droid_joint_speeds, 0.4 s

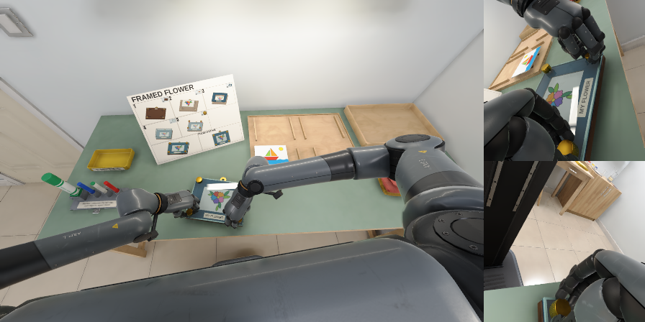R joints 47 50 -85 118 85 -50 -63, 305 -29 802, 0 0 -100, -63 77 0, 15, tips 16 32 122, 25 64 124, 6 63 123, -13 40 60. L joints 20 74 -73 126 38 -25 4, 356 148 801, -1 0 -100, -41 91 1, 15, tips 17 -30 124, 25 -61 124, 6 -61 124, -13 -40 62. Torso joints 729. Base. Head -9 57. Camera 120 -11 1470, 54 -8 -84, -16 -99 0

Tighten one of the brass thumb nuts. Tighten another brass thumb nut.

[-0.64, 0.26, 0.15, 0.32, -1.44, 0.48, 1.79, 0.99, 0.000, 0.000, 0.000, 0.000, 0.000, 0.000, 0.000, 0.000, 0.000, 0.000, 0.004, -0.007, 1.03, -0.12, -0.55, -0.24, 2.17, -0.32, -2.43, 1.00, -0.002, 0.011, 0.008, 0.000, -0.004, 0.001, 0.000, -0.003, 0.002, 0.000, -0.003, -0.009, 0.000, 0.000, 0.000, 0.000, 0.00, 0.00]
